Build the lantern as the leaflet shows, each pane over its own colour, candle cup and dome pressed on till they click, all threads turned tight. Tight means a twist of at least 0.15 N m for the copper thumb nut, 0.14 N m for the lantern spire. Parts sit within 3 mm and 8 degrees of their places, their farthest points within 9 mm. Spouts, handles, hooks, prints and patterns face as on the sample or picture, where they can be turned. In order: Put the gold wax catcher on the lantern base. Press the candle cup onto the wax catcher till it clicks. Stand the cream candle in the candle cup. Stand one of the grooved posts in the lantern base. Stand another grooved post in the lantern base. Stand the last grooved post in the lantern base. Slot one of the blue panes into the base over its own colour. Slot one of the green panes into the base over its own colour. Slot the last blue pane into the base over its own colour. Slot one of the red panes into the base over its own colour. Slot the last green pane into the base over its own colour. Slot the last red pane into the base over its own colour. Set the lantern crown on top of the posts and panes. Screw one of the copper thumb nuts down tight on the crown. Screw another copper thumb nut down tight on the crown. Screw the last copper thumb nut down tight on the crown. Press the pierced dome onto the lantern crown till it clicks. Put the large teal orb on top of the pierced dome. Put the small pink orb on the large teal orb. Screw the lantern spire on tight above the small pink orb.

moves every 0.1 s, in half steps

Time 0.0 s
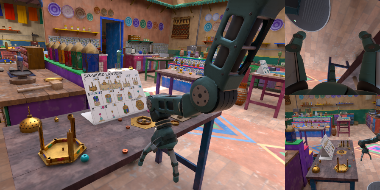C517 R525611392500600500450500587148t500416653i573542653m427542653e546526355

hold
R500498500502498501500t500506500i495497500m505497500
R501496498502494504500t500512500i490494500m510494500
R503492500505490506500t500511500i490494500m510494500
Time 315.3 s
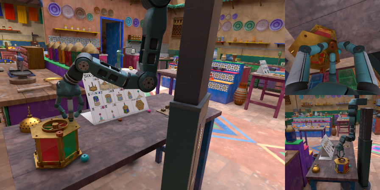C517 R427577418500600500600500492032t500476652i521512652m479512652e504537436

R489502515
hold
hold
hold
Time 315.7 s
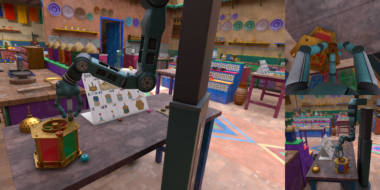C517 R425577421500600500600500491031t500476652i521512653m479512653e504537436

hold
hold
R499502498
R499502498
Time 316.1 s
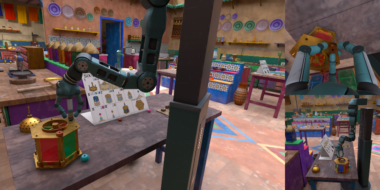C517 R426577420500600500600500491031t500476652i521512653m479512653e504537436

hold
hold
R500484500500492500500t500502500i498499500m503498500
R499474498500486500500t500505500i496497500m505497500
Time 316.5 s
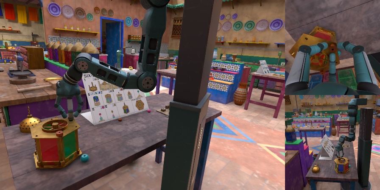C517 R426576420500600500600500494031t500476652i520512652m479512653e504537436

R497484499500482500500
R500498500500484500500t500505500i495497500m505497500
R501502502500490500500t500501500i498499499m503499499
Rt500505498i493496497m507496497
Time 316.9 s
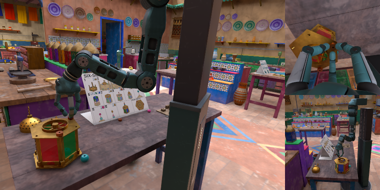C517 R425574420500600500600500504019t500482652i515509652m485509653e504537436

Rt500501500i499499500m501499500
Rt500504498i496497498m504497498
Rt500505498i493496497m507496497
Rt500499500i501500500m499500500
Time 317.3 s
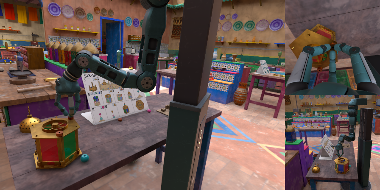C517 R425574420500600500600500504008t500486650i510506650m490506650e504537436

Rt500501500i499499499m501499499
R501500502t500497502i505503503m494503503
hold
hold
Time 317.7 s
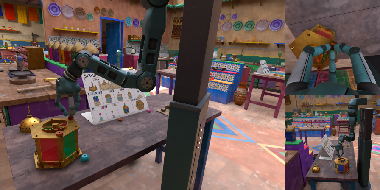C517 R426574420500600500600500504013t500484652i513507652m488507652e504537437

hold
R502510499500546500500
R502518499500592500500
R499512498500614500500
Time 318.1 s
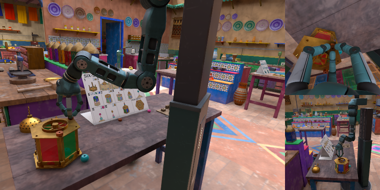C517 R426575420500600500596500473015t500484652i514508652m487508652e502537436

R500510500500616500500
R498504501502616499500
R498498501501600497500i501500500m498501501
R497492499501522497500
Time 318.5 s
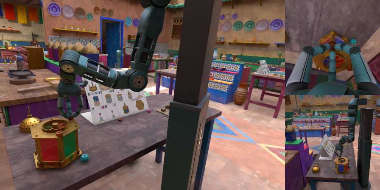C517 R426575420500600500547500412016t500484652i514508652m486508652e492536431

R500488500501438497500
R503490501500394500500
R503496503500386500500m501500500
R503506501500384500500
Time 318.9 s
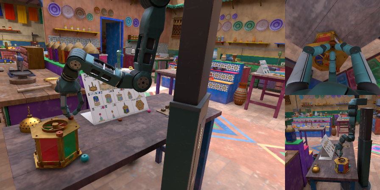C517 R426573420501600500584499446017t500484652i514508652m485508652e499537434

R500512500499400503500
R498516501499478503500
R500514500500564500500
R500510500500608500500
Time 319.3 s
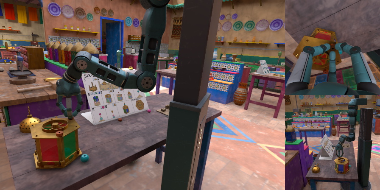C517 R426575420500600500596500473016t500484652i515508652m486508652e502537436

R500508500500616500500
R500502500502618499500
R498496501501604497500i499500501
R498490501502526499500m499500501
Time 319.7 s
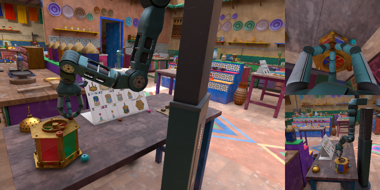C517 R426575420500600499548499412017t500483652i515509652m486508652e492536431

R500486500502440499500
R504490500502396499500
R503496503500386500500
R501506502500384500500i500500499
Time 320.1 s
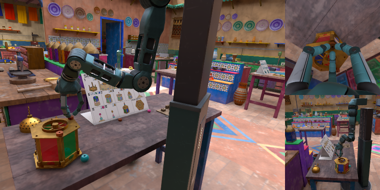C517 R426573420501600500589499455017t500484652i514508653m485509653e499537434

R498512501501400502500m501500499
R498516501501480502500
R500514500500564500500
R502510499500606500500
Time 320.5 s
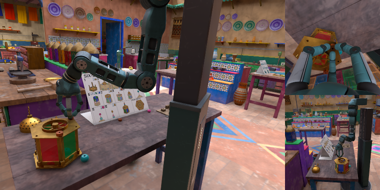C517 R426575420500600500596500473016t500484652i514508652m486508652e502537436

R500508500500616500500i500500501
R500502500500618500500
R500496500502604499500t500504498i496498498m504498498
R499490498502526499500t500505498i494496497m506496497
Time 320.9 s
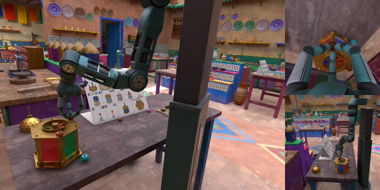C517 R426575420500600500548500412016t500484652i514508652m486508652e492536431

R499486498502440499500t500505498
R501490502500396500500t500497502i501501501m497502502
R503496503500386500500t500496502m495503503
R502506504500384500500
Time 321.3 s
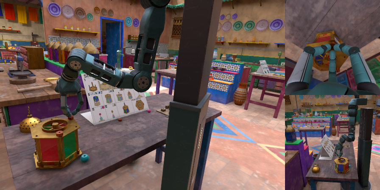C517 R426573420501600500589499455012t500485652i512507652m488507651e499537434

R498512501501400502500
R498516501501480502500
R500516500500564500500
R502512499500606500500
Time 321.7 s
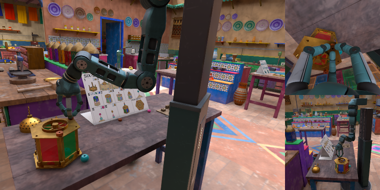C517 R426575420500600500596500473016t500484652i514508652m486508652e502537436

R500510500500616500500
R500504500499618498500
R499498498501604497500
R499492498502526499500i501501501
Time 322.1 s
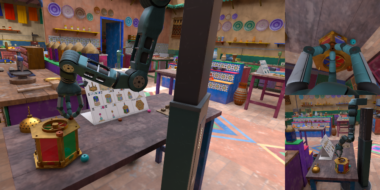C517 R426575420500600499548499412016t500483652i514508652m486508652e492536431

R500488500502440499500
R503490501502396499500
R503494503501386502500
R502504504500384500500i499500500
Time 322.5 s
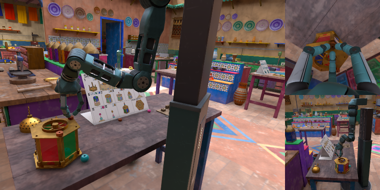C517 R426573420501600500589499455017t500483653i515509653m486508652e499537434

R498512501500400500500
R497516499499480503500
R500516500501564502500
R502510499500606500500
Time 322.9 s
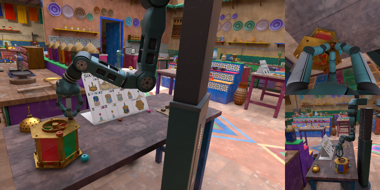C517 R426575420500600500596500473016t500483653i514508653m486508652e502537436

R500508500500616500500
R500504500500618500500
R499496498502604499500t500501500
R499490498501526497500
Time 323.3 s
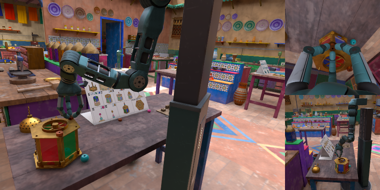C517 R426575420500600499548500412017t500483653i515508653m486508652e492536431

R500488500501440497500
R503490501502396499500i499500499
R503496503501386502500
R502506504500386500500
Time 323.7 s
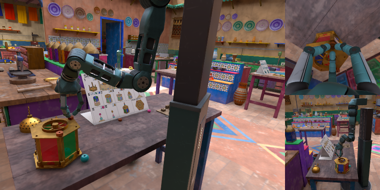C517 R426573420501600500589499455016t500484653i514508652m486508652e499537434

R499512503500394500500
R497508499499432503500
R497502499499474503500
hold
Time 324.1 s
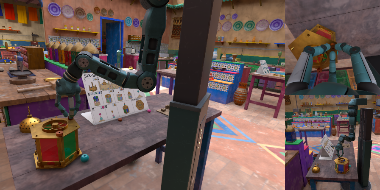C517 R425575420500600500600500505016t500484653i514508652m486508652e504537437

hold
Rt500497500i503501501m498501500
R500502500t500491500i507504500m493504500
Rt500492500
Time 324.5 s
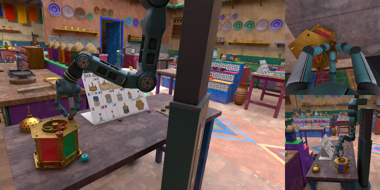C517 R426575420500600500600500504018t500482653i515509652m485509652e504537437

R500502500i505503500
hold
hold
hold
R500504500
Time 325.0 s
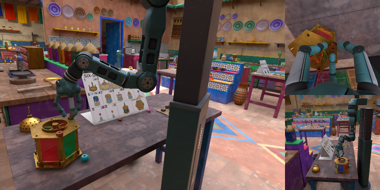C517 R426575420500600500600500504032t500476653i521512652m479512653e504537437

R498510501
R498512501
R498512501
hold
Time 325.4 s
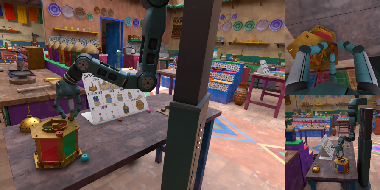C517 R425578420500600500600500504032t500476653i521512652m479512653e504537437

hold
R500500500
hold
Rt500503500i498499500m503499500
Rt500505500i496498500m504497500
Rt500505500
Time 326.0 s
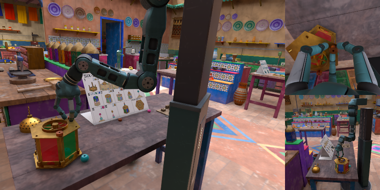C517 R425578420500600500600500504026t500479653i519511652m481511653e505537437

Rt500505500i496498500m505497500
Rt500504500i496498500
Rt500506497i492496496m508495496
R500500500t500512494i483490491m517490490
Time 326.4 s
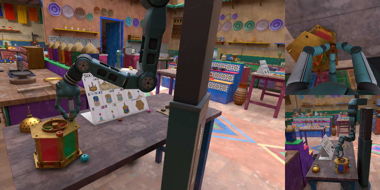C517 R425578420500600500600500504020t500483652i517510653m483510653e505537437

Rt500508495i487492492m514492492
Rt500510494i484491490m516490490
Rt500512493i481489488m519489488
Rt500515492i479488486m522487485
R499498498500504500500t500517491i476486484m525486483
R498498501500514500500t500518490i474485483m526485482
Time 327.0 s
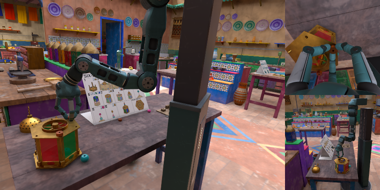C517 R425578420500600500600500502017t500485651i516509651m485509652e505537437

R498498501500538500500i474485482
R500498500500562500500
R500498500500572500500
R500498500500574500500
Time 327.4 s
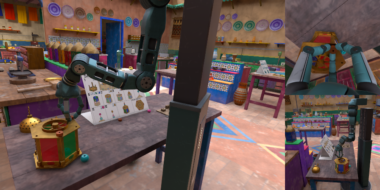C517 R425578420500600500591500459017t500485651i515509651m485509652e502537435

R500498500500574500500
R500498500500574500500
R500498500502574499500
R500498500502568499500
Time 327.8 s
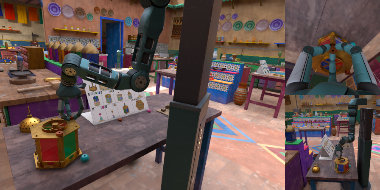C517 R426578421500600500558500418017t500485651i515509651m485509652e495536432

R500498500500544500500
hold
hold
hold
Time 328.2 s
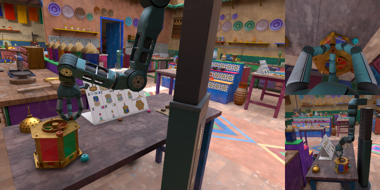C517 R426578421500600500546500411017t500485651i515509651m485509652e493536431

Rt500509496i487492493m514492493
Rt500501500i499500500m501500500
Rt500499500i501500500m499500500
Rt500499500i501500500m499501500
Rt500498499i501501499m499501499
Rt500498499i501501499m498501499
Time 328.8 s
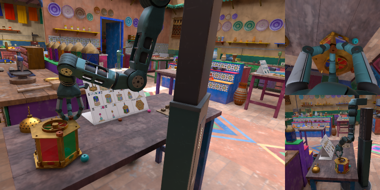C517 R425578421500600500547500411022t500482651i518510652m483510652e492536431

Rt500498499i502501499m498501499
R500500500t500498500m497502500
R500500500500498500500i501500500
R500500500500494500500
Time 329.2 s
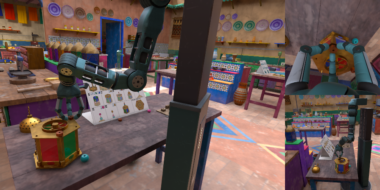C517 R425578421500600500547500412026t500480651i520511651m481511651e492536431

R500500500500472500500i499500500
R499502498502436499500
R501502497502410499500m497502501
R501502497500400500500m496502502
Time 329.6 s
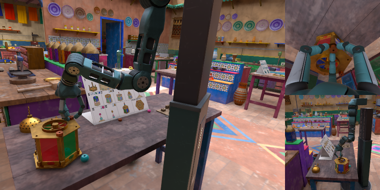C517 R425578420501600500583500445026t500480651i519511651m481511651e498537433

R499500498498398501500
R500500500500400500500m498501502
R498500501501424502500m501500500
R498500501501462502500t500499501i500500501
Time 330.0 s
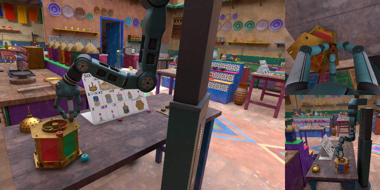C517 R425578420500600501600500500028t500480651i519511651m479512653e504537437

Rt500498501i501501501
Rt500497501
hold
Rt500503501i496498500m504498500
Rt500503501
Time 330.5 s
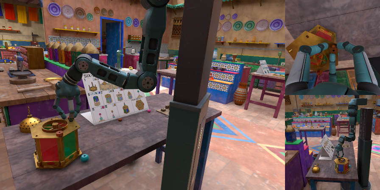C517 R425578420500600501600500504028t500478652i519511652m480511652e504537437

Rt500504500
Rt500504500i501500500m504498500
Rt500506497i492495496m508495496
Rt500514493i481489489m519489489
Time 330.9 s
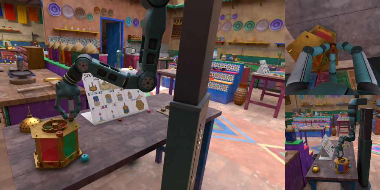C517 R425578420500600501600500504021t500483652i518510652m483510652e504537437

R500500500t500515492i478487487m521488487
Rt500511495i482489490m517490490
Rt500511494i481489489m518489489
hold
R500498500498502501500
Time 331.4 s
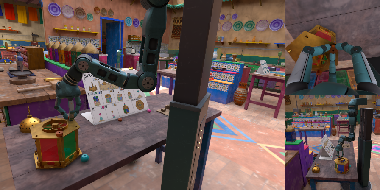C517 R425578420500600501600500504018t500485651i516509652m484509652e505537437

R500498500498508501500
R500498500500526500500t500512494
R500498500502550499500i480489489
R500498500500566500500
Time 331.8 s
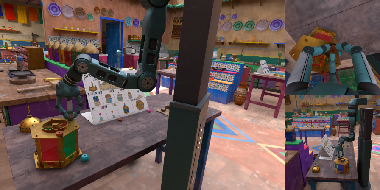C517 R425578420500600500599500485018t500485651i516509652m484509652e504537436

R500498500500572500500t500513493i479488487m520488487
R500498500500574500500t500515492i476487485m522487485
R500498500500574500500t500517490i474485482m525486483
R500498500500574500500t500518489i473485481m526485482
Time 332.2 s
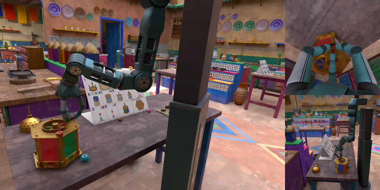C517 R425578420500600500577500437017t500485651i516509652m485509651e498537433

R500498500500574500500
R500498500500558500500
R500498500500530500500t500519489i472484480m527484481
hold
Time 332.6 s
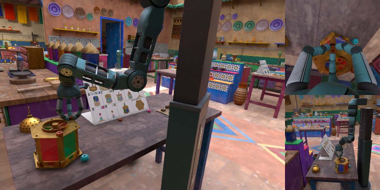C517 R425578421500600500546500411017t500485650i516509651m485509651e493536431

hold
Rt500513493i480488487m519489488
Rt500504498i493496497m507496497
Rt500499500i501500500m499500500
Rt500499500
Rt500499500i501501500m499501500
Rt500498500i501501500m499501500
Ri501501499m498501499
hold
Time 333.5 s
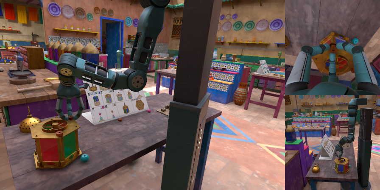C517 R425578421500600500546500411024t500482651i519511652m482510651e492536431

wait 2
Rm499500501
R500500500500496500500
R500500500500486500500
R499502498499454498500
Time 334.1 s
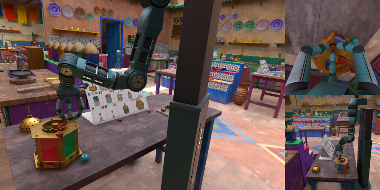C517 R425578421500600500550500413025t500481651i519511651m482510651e493536431

R499502498499420498500
R502502499500402500500
R502500499501398502500m497502501
R499500498501400502500t500499500
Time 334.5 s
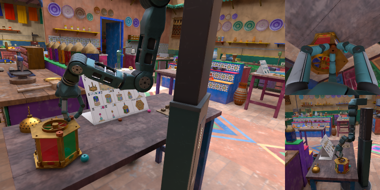C517 R425578420501600500592499461025t500481651i519511651m481511652e501537435

R499500498501408502500t500498500
R498500501499442503500t500496501i501500501
R498498501498478501500
Rt500497501i501501501m499501501
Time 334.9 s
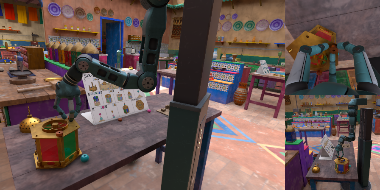C517 R425578420500600500600500505029t500478652i520512652m480511652e505537437

R500500500
R501500502
R503494501
R504486500
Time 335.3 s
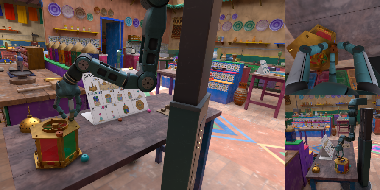C517 R425577420500600500600500504031t500477652i520512652m479512653e504537437

R504484500
R502484499
R500490500
hold
